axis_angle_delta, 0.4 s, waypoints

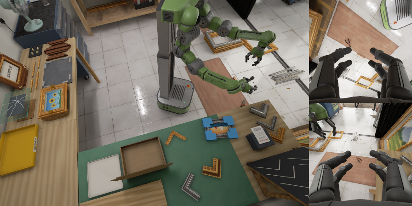R 592 -259 181, 60 59 -53, 70 -71 1, 44, tips 18 -30 147, 18 30 147, -18 30 146, -18 -30 147. L 623 65 89, 0 0 -100, -91 41 -1, 44, tips 18 30 147, 18 -30 147, -18 -30 147, -18 29 147. Base. Camera 194 -1038 1162, -21 40 -89, 94 32 -8

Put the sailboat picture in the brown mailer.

right position: 0.1 -0.2 -0.1; rotation: 0.96 -0.05 -0.26 0.1; gripper: 4.4; index: 0.0 0.0 0.0; middle: 0.0 0.0 0.0; ring: 0.0 0.0 0.0
left position: 0.1 -0.3 0.0; rotation: 1.00 -0.02 0.02 0.2; gripper: 4.4; thumb: 0.0 0.0 0.0; index: 0.0 0.0 0.0; middle: 0.0 0.0 0.0; ring: 0.0 0.0 0.0
base: 0.7 -3.7 -8.0
